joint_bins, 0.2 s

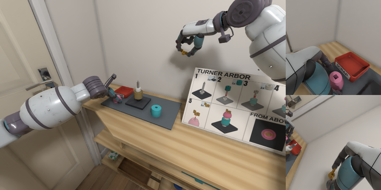R joints 116 39 -46 98 70 -63 -17, 885 -99 345, 60 9 -79, 38 84 39, 20, tips 22 30 153, 23 85 154, 9 56 78. L joints 91 55 -51 110 32 -77 109, 864 294 42, 45 -38 -81, -63 -77 1, 46, tips 22 -12 153, 22 -102 155, 9 -55 84. Torso joints 280. Base. Head 9 30. Camera 268 14 433, 85 14 -51, 16 -99 0

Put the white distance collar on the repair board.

128 128 128 127 128 128 128 11 128 128 128 128 128 128 128 128 128 132 131 134 136 136 118 126 101 127 127 128 128 128 128 128 129 132 128 128 128 128 128 128
